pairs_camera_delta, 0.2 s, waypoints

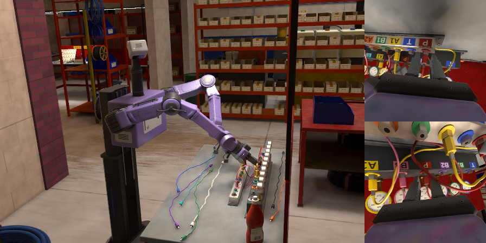R 382 211 1898, 78 56 28, -13 -29 95, 27. L 334 208 2028, 67 71 -20, 53 -28 80, 27. Base. Camera 859, -5 -96 -29

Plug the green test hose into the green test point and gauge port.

R: position x=-67 y=-44 z=-42 rotation rx=-2.7 ry=-3.4 rz=+4.7 | L: position x=-35 y=-39 z=+13 rotation rx=+6.0 ry=+3.1 rz=+3.0 | base forward=+0 left=+0 turn_left=+0.0
